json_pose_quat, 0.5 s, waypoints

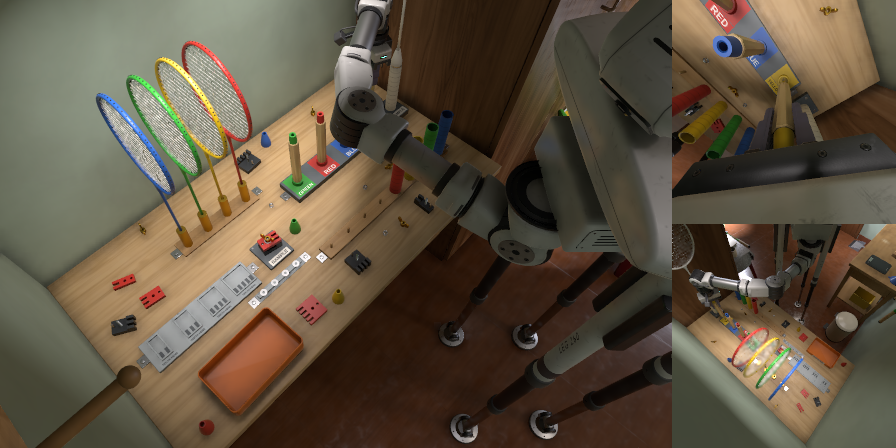R 478 -564 209, 0 0 -100, 40 -92 0, 23. Base. Camera 574 429 1092, 0 -52 -85, -100 0 0
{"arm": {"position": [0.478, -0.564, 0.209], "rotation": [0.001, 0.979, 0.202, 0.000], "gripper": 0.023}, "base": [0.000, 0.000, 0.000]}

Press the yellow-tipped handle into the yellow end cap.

{"arm": {"position": [0.477, -0.563, 0.174], "gripper": 0.012}}
